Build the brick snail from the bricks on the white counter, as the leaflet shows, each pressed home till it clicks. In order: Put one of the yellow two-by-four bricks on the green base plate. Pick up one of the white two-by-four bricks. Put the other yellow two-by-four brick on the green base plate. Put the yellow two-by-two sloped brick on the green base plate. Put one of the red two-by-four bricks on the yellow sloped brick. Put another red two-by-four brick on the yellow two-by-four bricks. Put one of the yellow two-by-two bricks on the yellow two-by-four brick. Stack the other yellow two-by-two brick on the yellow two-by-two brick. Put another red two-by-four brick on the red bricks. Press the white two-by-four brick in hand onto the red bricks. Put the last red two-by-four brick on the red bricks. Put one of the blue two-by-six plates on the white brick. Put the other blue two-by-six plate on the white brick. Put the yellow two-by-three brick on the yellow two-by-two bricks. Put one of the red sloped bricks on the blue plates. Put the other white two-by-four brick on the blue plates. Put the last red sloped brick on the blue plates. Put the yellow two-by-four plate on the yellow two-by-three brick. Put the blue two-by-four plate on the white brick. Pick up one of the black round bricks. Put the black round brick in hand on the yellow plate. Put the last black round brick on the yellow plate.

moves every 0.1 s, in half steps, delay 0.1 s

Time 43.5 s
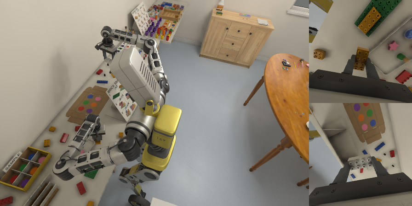C548 R435697519500600500412500547062e505656510 L430765393499600501401500484030e417708321

L501502379498546500500e556464384
L502506385498542500500
L501508397500536500500
L500514424500522500500
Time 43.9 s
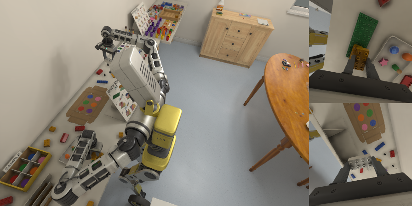C548 R435697519500600500412500547062e505655510 L430766367500600501402500518030e429700295

L499518452498510500500
L500518478
L499514494
L500506500
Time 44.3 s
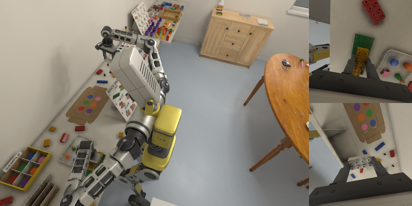C548 R435697519500600500412500547062e505656510 L430769355500600500404500528030e438697285

hold
hold
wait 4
L500512500
L498524502
